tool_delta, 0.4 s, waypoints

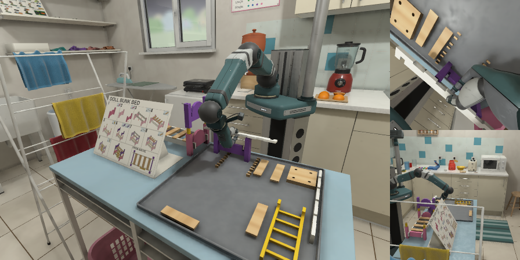R 158 341 777, 56 17 81, -10 98 -14, 0, tips 15 35 124, 17 53 126, 6 44 66. Base. Camera 462, -2 37 93, 100 4 0

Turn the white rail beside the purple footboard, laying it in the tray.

R501474487494500500500t501509497i502489496m500500500 B500500500
